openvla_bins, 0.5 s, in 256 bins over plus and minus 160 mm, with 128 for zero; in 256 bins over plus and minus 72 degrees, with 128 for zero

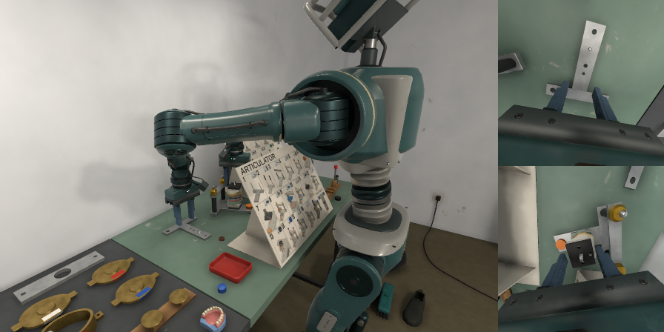R -52 67 1050, 0 95 31, -98 -6 19, 54. L -218 180 945, 1 95 31, -59 26 -76, 45. Base. Camera 510, -1 -95 -32

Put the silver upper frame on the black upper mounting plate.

130 56 131 129 128 128 125 129 146 134 128 128 128 104 128 128 128
